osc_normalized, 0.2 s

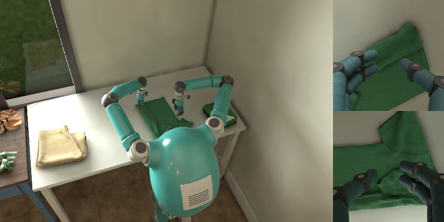R 399 -148 136, 0 -1 -100, -100 -2 0, 30, tips 0 -24 145, 12 23 147, -12 23 147. L 573 57 116, 13 0 -99, 88 -46 12, 30, tips 0 24 145, 12 -23 147, -12 -23 147. Base. Camera -726 443 1608, 59 -27 -76, -37 -93 4

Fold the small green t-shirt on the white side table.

[0.060, -0.088, -0.002, 0.000, 0.000, 0.000, 0.53, 0.000, 0.000, 0.000, 0.000, 0.000, 0.000, 0.000, 0.000, 0.000, -0.113, 0.042, 0.011, 0.032, 0.036, -0.221, 0.52, 0.000, 0.000, 0.000, 0.000, 0.000, 0.000, 0.000, 0.000, 0.000, 0.000, 0.000, 0.000]
